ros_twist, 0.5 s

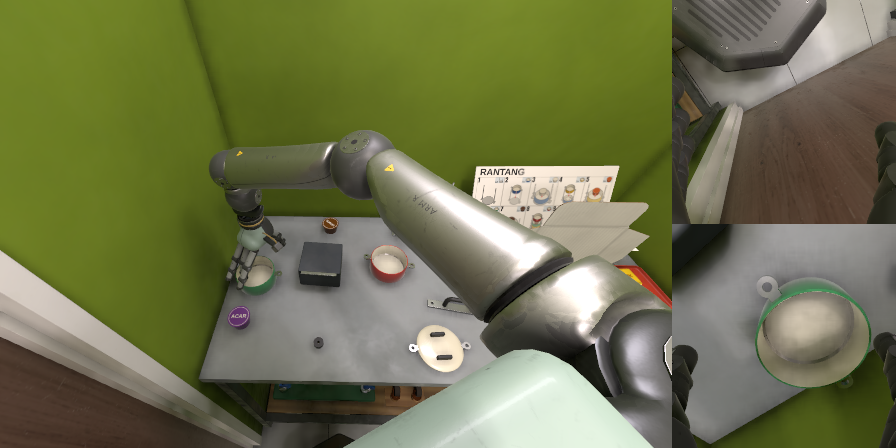R 634 -39 921, 0 -1 -100, -50 87 0, 126, tips 0 -72 145, 23 102 129, 0 71 147, -23 101 131. L 163 198 755, -22 0 -98, -56 82 12, 126, tips 0 76 145, 23 -74 147, 0 -74 147, -23 -74 147. Base. Head -24 46. Camera 127 -32 1541, 63 -29 -72, -41 -91 0

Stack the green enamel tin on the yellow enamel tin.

right_twist: {linear: {x: 0.010, y: 0.039, z: -0.006}, angular: {x: 0.00, y: 0.00, z: 0.00}}
right_gripper: {position: 0.126}
right_thumb: {thumb_x: 0.000, thumb_y: 0.000, thumb_z: 0.000}
right_index: {index_x: 0.000, index_y: 0.000, index_z: 0.000}
right_middle: {middle_x: 0.000, middle_y: 0.000, middle_z: 0.000}
right_ring: {ring_x: 0.000, ring_y: 0.000, ring_z: 0.000}
left_twist: {linear: {x: 0.000, y: 0.001, z: 0.000}, angular: {x: 0.00, y: 0.00, z: 0.00}}
left_gripper: {position: 0.126}
left_thumb: {thumb_x: 0.000, thumb_y: 0.000, thumb_z: 0.000}
left_index: {index_x: 0.000, index_y: 0.000, index_z: 0.000}
left_middle: {middle_x: 0.000, middle_y: 0.000, middle_z: 0.000}
left_ring: {ring_x: 0.000, ring_y: 0.000, ring_z: 0.000}
cmd_vel: {linear: {x: 0.000, y: 0.000}, angular: {z: 0.000}}
head: {pan: 0.00, tilt: 0.00}
